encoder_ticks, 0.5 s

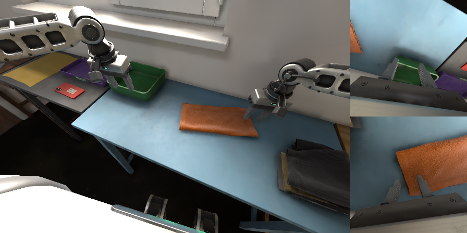R joints 90 40 -108 85 -85 68 -144, 503 -199 819, 2 9 -100, -14 99 9, 44. L joints 91 67 -91 110 83 -81 44, 450 303 916, 20 0 -98, 1 100 0, 54. Torso joints 366. Base. Head 14 52. Camera 113 18 1232, 60 15 -78, 25 -97 0
3072,2504,824,3020,1075,2819,413,44,3084,2805,1012,3300,2987,1122,2545,54,366,0,0,2048,2209,2634

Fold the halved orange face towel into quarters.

3038,2489,819,2992,1064,2795,404,44,3084,2805,1012,3300,2987,1122,2545,54,366,0,0,2048,2209,2634
